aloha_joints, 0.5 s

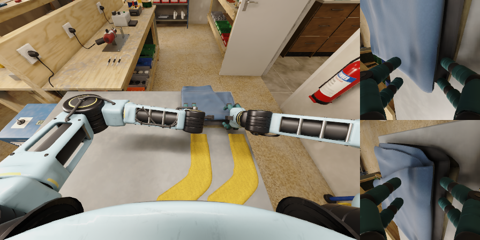R joints 99 71 -123 133 -149 58 85, 480 -242 189, 66 1 -75, -75 2 -66, 57, tips 18 -36 131, 19 38 131, -19 38 131, -19 -36 131. L joints 76 11 -97 104 32 -88 98, 484 -48 188, 66 -2 -75, -75 -1 -66, 58, tips 18 39 131, 19 -36 131, -19 -36 131, -19 37 131. Torso joints 694. Base. Head 0 55. Camera 125 -2 663, 57 0 -82, 0 -100 0
[1.320, 0.190, -1.689, 1.822, 0.561, -1.539, 1.713, 0.52, 0.018, 0.039, 0.131, 0.019, -0.036, 0.131, -0.019, -0.036, 0.131, -0.019, 0.037, 0.131, 1.732, 1.231, -2.144, 2.324, -2.595, 1.013, 1.484, 0.51, 0.018, -0.036, 0.131, 0.019, 0.038, 0.131, -0.019, 0.038, 0.131, -0.019, -0.036, 0.131, 0.694, 0.000, 0.000, 0.000, -0.001, 0.959]

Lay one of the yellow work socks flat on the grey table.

[1.315, 0.199, -1.607, 1.869, 0.714, -1.603, 1.673, 0.46, 0.018, 0.036, 0.131, 0.019, -0.035, 0.131, -0.019, -0.035, 0.131, -0.019, 0.036, 0.131, 1.825, 1.278, -2.100, 2.381, -2.266, 1.113, 1.307, 0.49, 0.018, -0.035, 0.131, 0.019, 0.036, 0.131, -0.019, 0.036, 0.131, -0.019, -0.036, 0.131, 0.694, 0.000, 0.000, 0.000, -0.001, 0.958]
